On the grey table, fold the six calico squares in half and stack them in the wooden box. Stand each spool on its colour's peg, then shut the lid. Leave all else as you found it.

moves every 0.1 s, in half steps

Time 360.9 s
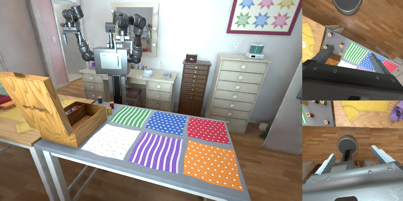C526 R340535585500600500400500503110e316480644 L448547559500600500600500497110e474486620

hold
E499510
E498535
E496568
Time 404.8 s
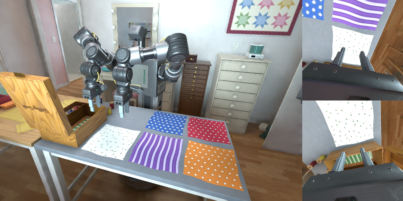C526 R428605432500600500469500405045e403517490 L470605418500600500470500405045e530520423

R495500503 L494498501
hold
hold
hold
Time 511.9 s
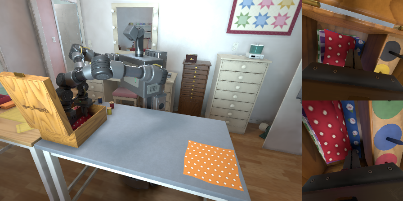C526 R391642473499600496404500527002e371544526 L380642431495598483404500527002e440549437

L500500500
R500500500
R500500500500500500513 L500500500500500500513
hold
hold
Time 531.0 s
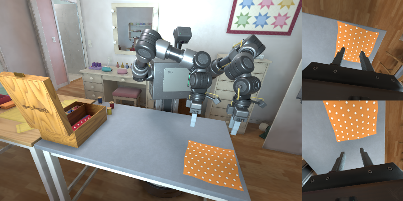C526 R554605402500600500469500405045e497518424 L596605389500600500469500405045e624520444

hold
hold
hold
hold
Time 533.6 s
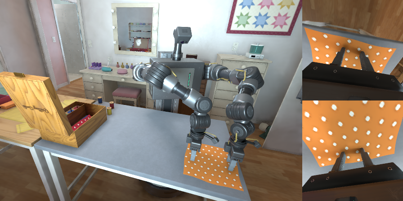C526 R559651394500600500468500405045e508550413 L601651380500600500467500405045e627555431

R500508500
hold
R500506500 L500508500
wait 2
R500506500500500500493 L500506500500500500493
hold
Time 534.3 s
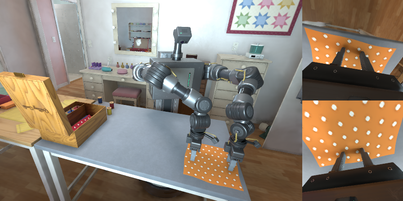C526 R559651394500600500468500405045e508550413 L601651380500600500467500405045e627555431

R500506500500500500493
L498506500500500500493
R500506500500500500493
L498506500500500500493
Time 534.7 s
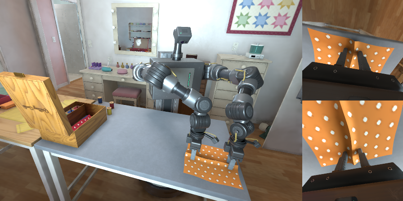C526 R559651395500600500468500405032e508550413 L601651380500600500467500405032e627555431

R498506498500500500493
L500506498500500500493
R498506498500500500493
L500508498500500500493
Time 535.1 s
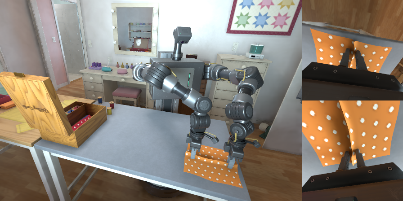C526 R559651395500600500468500405019e508550413 L601651380500600500467500405020e627555431

R500508500500500500493
L500506500500500500495
R500506500500500500495
L500506498500500500497
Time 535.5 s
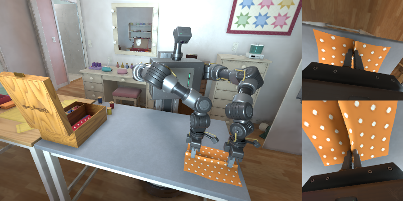C526 R559651395500600500468500405006e508550413 L601651380500600500467500405007e627555431

R498508498500500500497 L500508498
L500508500500500500497
R498506498
L500506498
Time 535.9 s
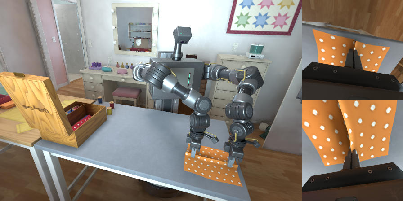C526 R559651395501600500468500405002e508550413 L601651380500600499467499405002e627555431

R498506498500500500497
L500508500
hold
R498508498
L500506500
hold
R498506498
L500508500
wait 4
R498494498 L500494500502500500500
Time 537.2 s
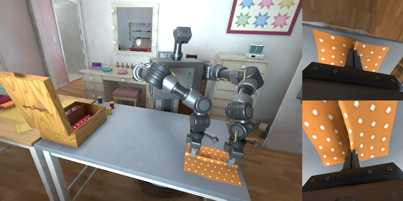C526 R559651395501600500468500405002e508550413 L600651380500600499467499405002e627555431

R498480498 L500480500
R500458498500502500500 L500458498
R502442502 L500442502
R502436502 L500434502
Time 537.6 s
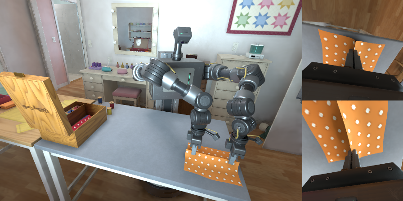C526 R559644394501600500467500406002e507545414 L601644380500600500467500405002e627551432

R500436500 L500436502
R500436500 L500436500
R500436500e500454516 L500438500
R500436500e501452518 L500436500
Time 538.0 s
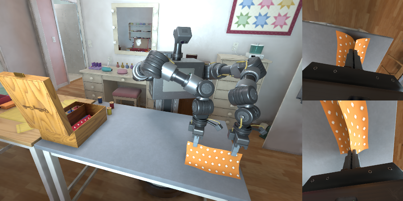C526 R559631394501600500467500406002e505537416 L601631380500600500467500405002e627542434

R500434502 L500434500
R500436502 L500434500
R500436500 L498436500
R501438504500504500500 L500438502500502498500
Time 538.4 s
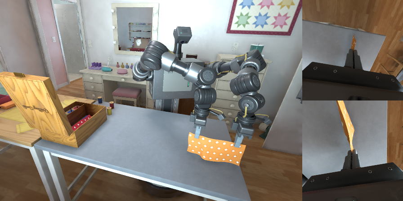C526 R559618394501600500467500406002e504528420 L600618380500600500467500405002e626535437

R504438511500506500500 L501440504500506498500
R509442522500510500500 L505442507499510496500
R514444528500512500500 L505444509499514496500
R517448535500516500500 L506448511499516494500e488456524
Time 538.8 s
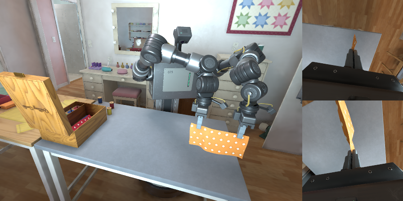C526 R561606398501600499461500408002e504521424 L601606381502600499462500408002e623527440

R518454537500518500500 L506452513497518493500
R520456542500520500500 L506456515497520493500
R523458544500522498500e509472522 L506458515497522493500
R525462546500524498500 L507462517495524491500
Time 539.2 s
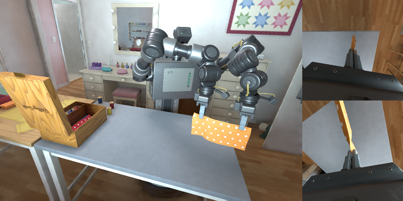C526 R565597406501600499449500414002e505516428 L602597384507600497449501414002e622519444

R525468546500524498500 L507466517495524491500
R529472551500526500500 L505472519495526493500
R529476549500526500500e520474527 L503476519495526493500
R526482542500522500500e516476527 L503482517495522495500
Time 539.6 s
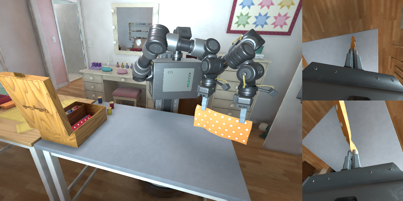C526 R570591416502600498435500424002e508512432 L603591388511599492435501424002e625512449

R519488531500516498500e510484516 L504488515495516495500
R509494518500508498500e503496505
hold
L498500498
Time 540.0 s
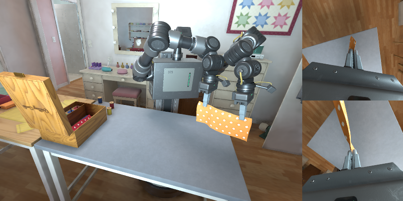C526 R573590420502600498429500429002e509510434 L604590390512599488430500429002e626510452

hold
hold
hold
hold
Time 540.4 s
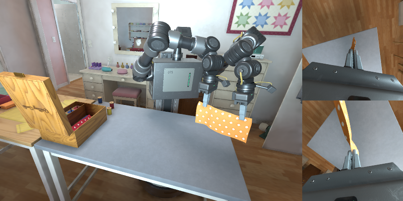C526 R573590420502600498430500429002e509510434 L604590389512599488430500429002e626510452

hold
R500500500 B496500502
B486500506
B472500513
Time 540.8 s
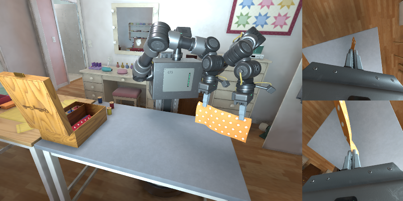C526 R573590421502600499430501429002e509510437 L604590391512599489430501428002e626510454

B460499520
B450499525
R502496509 L502496509 B442498526
B440498527
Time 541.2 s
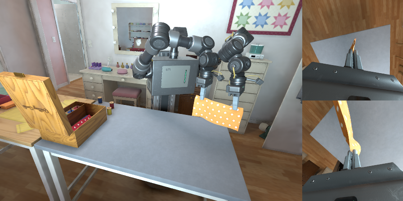C526 R576590445502600498435500424002e512510455 L609590417513599489435500424002e627510480

B440498526
B445499523
B451499520
B463499516
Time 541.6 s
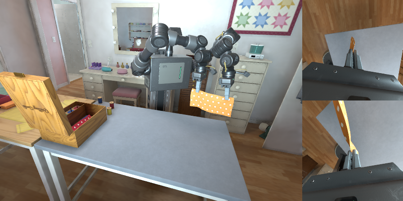C526 R577589472502600498440500420002e513510476 L612589446514599490441500419002e626510510

R499502496 L499502496 B475499510
B489500503
B498500496
B501500488
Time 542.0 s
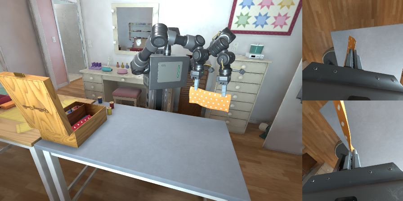C526 R577590479502600498442500419002e512510482 L613590454514599490442500418002e625510518

B501500479
R497498503 B500500471
L495496503 B500500463
B500500456
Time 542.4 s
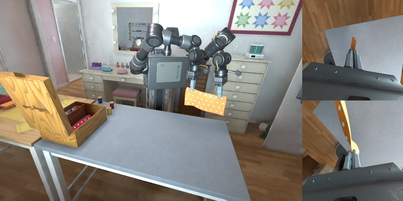C526 R568590475502600498435500424002e504510484 L601590447513599489436500423002e619510511

R497500497 B500500450
L498502498 B500500444
R498500500 L498500500500502500500 B500500436
B500500432
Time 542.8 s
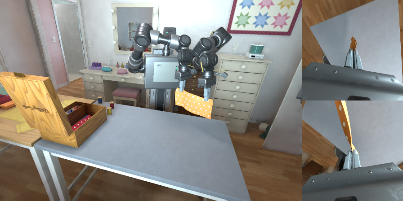C526 R549590470502600498423500436002e487510490 L577590437511599487423500436002e605510497

B500500428
B500500425
B500500421
R498498502500502500500 B501500420
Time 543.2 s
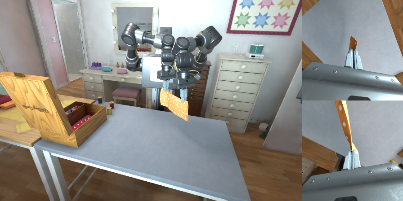C526 R523590469501600498411500455002e467510503 L542590430508599485411501455002e584510482

R498498502 B501500419
L498498500 B500500418
B500500418
B500500421
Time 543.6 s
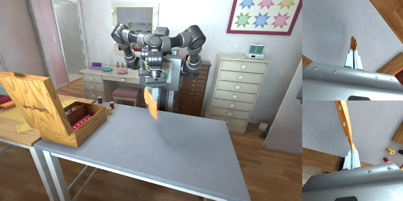C526 R494590475501600497402500480002e449510521 L504590432504599484402501479002e557510472

B500500424
B500500426
B500500430
B500500434
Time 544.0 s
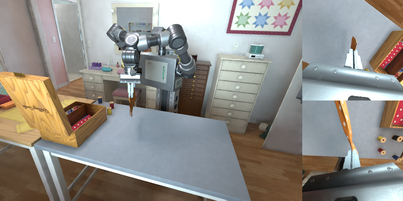C526 R471590486500600497400500502002e438510542 L471590443500599483400501502002e531510470

L501500502 B500500441
R503500500 L503500500 B500500448
B500500455
B500500462
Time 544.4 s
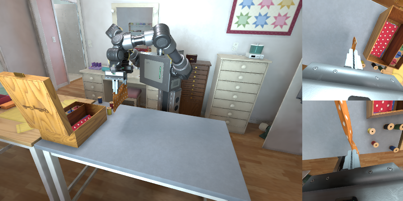C526 R456590498500600497402500519002e432510558 L449590455498599483402501518002e513510471

R501500499 B500500469
L501500499 B500500477
B500500486
R503500497500498500500 L504500498 B501500494
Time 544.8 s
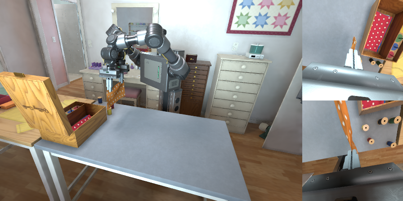C526 R450590503500600497403500526002e431510565 L439590461496599483403501525002e505510473

B507500499
B519500501
B532500501
R491504495 B544500500
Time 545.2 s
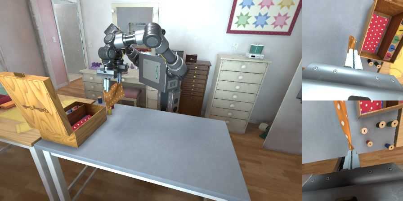C526 R446589499499600497403500525002e425510560 L435589457496598483403500525002e499510468

B554500500
B558500500
B559500500
B556500500
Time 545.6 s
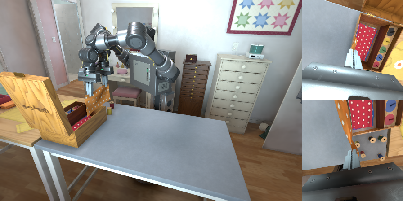C526 R425590482500600497403500525002e406510544 L415590440496599484403501525002e480510452

L502498501 B550500500
B540500500
B528500500
B514500500
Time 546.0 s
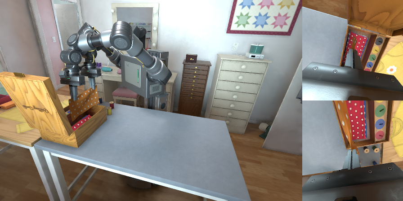C526 R411590470500600497403501525002e392510533 L400591428497599484403501525002e466510441

hold
hold
hold
hold
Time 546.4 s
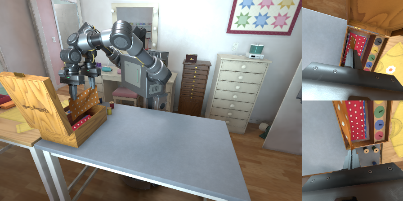C526 R411589471499600497403500525002e391510532 L401589429496599483403500525002e465510440

hold
hold
hold
hold
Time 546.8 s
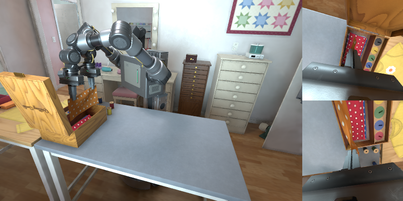C526 R411590470500600497403500525002e391510532 L400590428496599484403500525002e465510440

hold
hold
hold
hold
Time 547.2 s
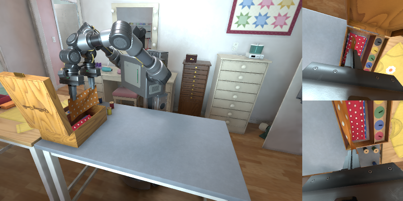C526 R411590470500600497403500525002e391510532 L400590428496599484403500525002e465510440

hold
hold
hold
hold
